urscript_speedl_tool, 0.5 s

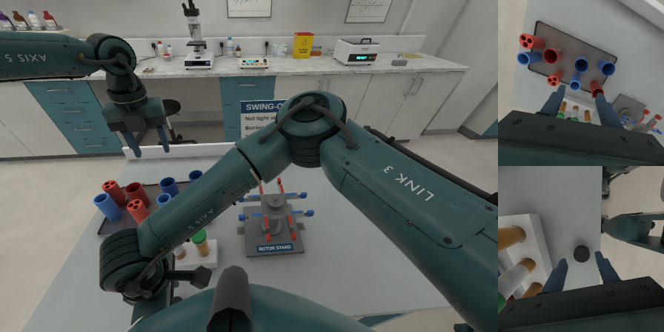R -159 467 103, 0 100 -1, 24 -1 -97, 52. L -244 286 380, 0 100 0, 96 0 28, 57. Base. Camera 521, 0 67 74, 100 0 0

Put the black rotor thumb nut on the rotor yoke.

speedl(in_tool([-0.005, 0.003, 0.028, 0.00, 0.00, 0.00]), a=5) # right
rq_move(135) # right
speedl(in_tool([0.000, 0.000, 0.000, 0.00, 0.00, 0.00]), a=5) # left
rq_move(124) # left
set_base([0.000, 0.000, 0.000])
